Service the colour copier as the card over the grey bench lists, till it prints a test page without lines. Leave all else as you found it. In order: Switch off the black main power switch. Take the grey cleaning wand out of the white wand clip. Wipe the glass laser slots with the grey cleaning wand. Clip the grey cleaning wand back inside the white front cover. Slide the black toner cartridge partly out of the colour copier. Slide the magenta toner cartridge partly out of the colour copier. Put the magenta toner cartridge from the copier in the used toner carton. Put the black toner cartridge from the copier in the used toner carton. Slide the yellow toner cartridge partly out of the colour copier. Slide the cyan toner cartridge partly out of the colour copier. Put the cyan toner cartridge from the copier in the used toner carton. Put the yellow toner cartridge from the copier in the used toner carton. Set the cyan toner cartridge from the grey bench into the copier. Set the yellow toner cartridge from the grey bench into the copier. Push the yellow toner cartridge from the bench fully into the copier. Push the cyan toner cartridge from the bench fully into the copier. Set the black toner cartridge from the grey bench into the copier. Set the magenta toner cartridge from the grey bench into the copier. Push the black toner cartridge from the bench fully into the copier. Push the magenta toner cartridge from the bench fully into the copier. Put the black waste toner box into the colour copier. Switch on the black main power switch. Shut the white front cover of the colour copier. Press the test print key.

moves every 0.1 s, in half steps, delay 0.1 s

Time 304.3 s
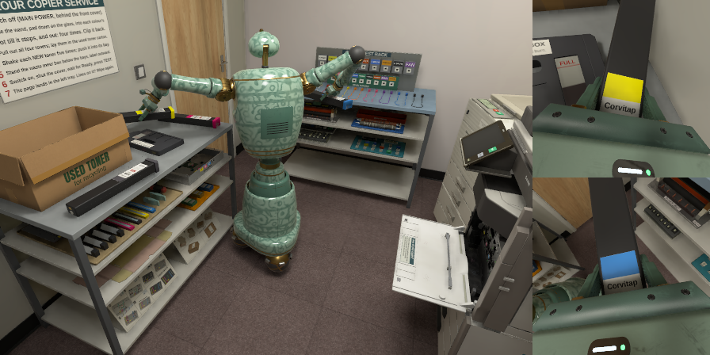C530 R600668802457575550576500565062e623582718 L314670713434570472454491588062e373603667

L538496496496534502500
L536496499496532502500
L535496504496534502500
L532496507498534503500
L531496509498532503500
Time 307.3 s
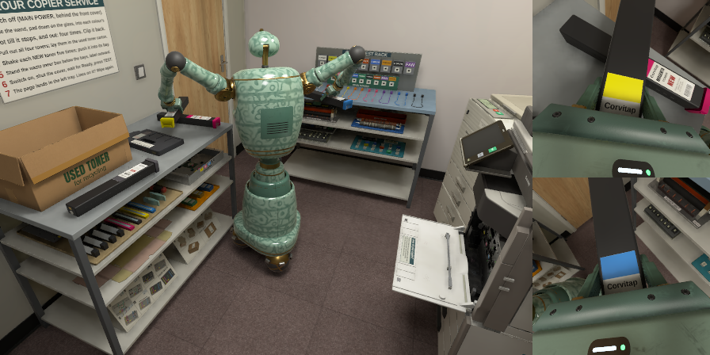C530 R600668802457575550576500565062e624581718 L365669735503574567600499496062e394578655

L519494502499516502500e500496507
L510494500e500500503
Le501502498
L500494497503500500500
L500496497
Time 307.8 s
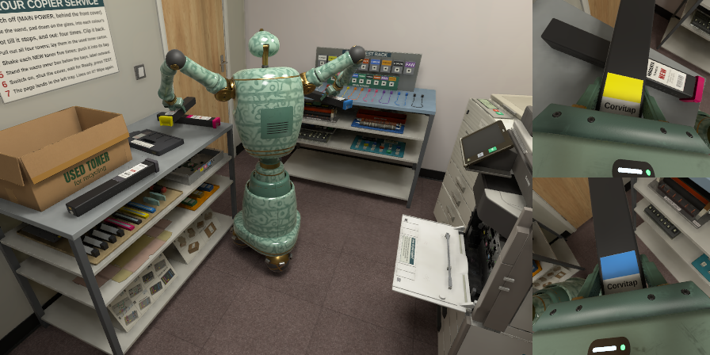C530 R600668802457575550576500565062e624581718 L369668735510575565599499486062e394576657

hold
hold
B499499496
B498499490
B497498482
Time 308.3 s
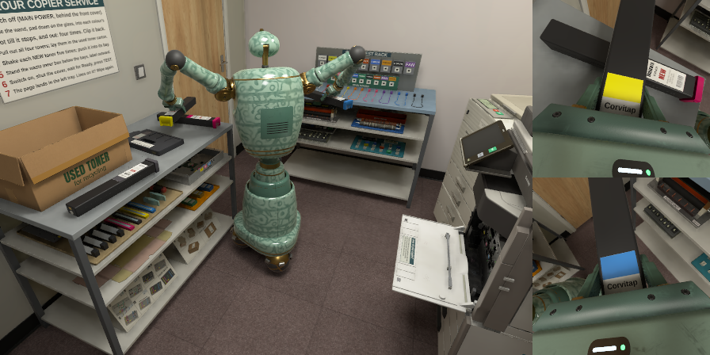C530 R601668801457575550577500564062e624581717 L369669736511575565599499485062e394577657

B496497475
B495496468
B493495462
B492494455
B491493449
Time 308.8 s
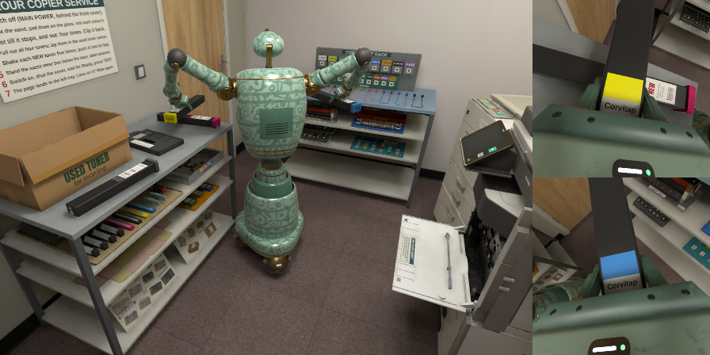C530 R616668787464575555584500555062e628581703 L378669750518575564596499473062e393577667

B490493443
B489492439
B488492434
B487491429
B487491425
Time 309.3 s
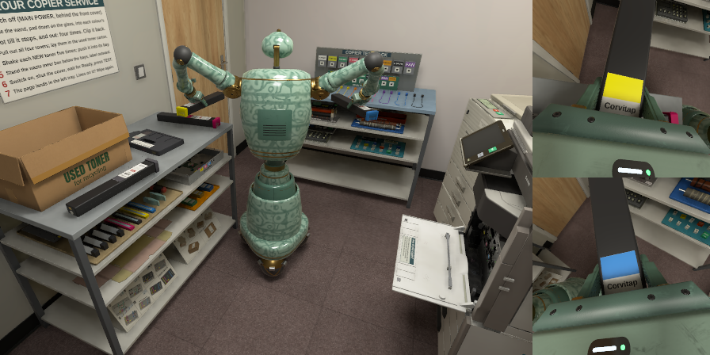C530 R640668754477575562594500534062e633581671 L400669773532575558588499452062e395577688

B487491423
B486490420
B485490420
B485490417
B485490416
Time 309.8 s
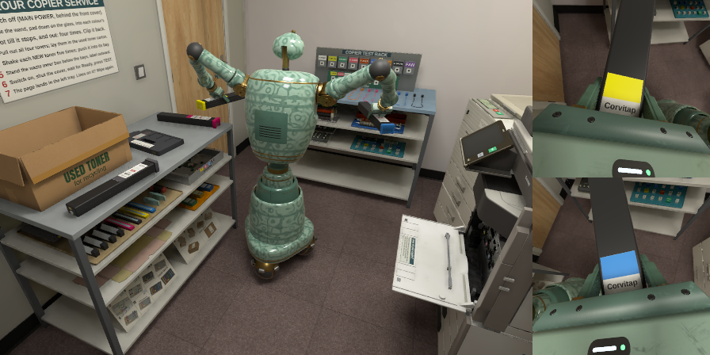C530 R660668705497575566600501504062e628581628 L436669794548575545569499428062e406577714

B485490418
B485490418
B486490420
B486490422
B486491425
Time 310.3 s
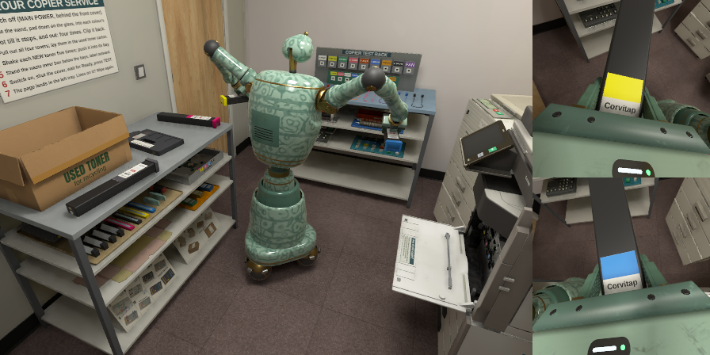C530 R663668650518575564596501473062e609581586 L478668804560575528543499410062e425577738

B487491428
B488492432
B489492435
B490493441
B490493447
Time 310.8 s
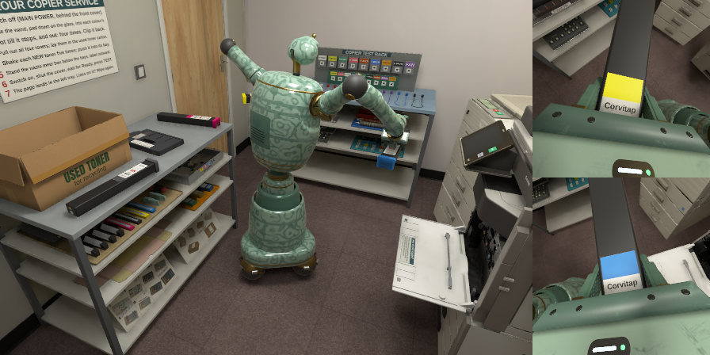C530 R653668605534575557586500449062e583581557 L515669802565575512518499402062e446577752

B491494453
B493494458
B494495465
B495497472
B497498480
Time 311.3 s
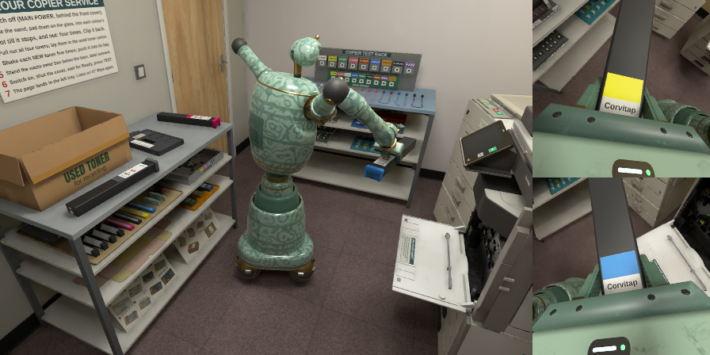C530 R641668579542575551576501436062e563581542 L536668796566575501502499400062e462577758

B498498487
hold
B501499496
B505498492
B509495486
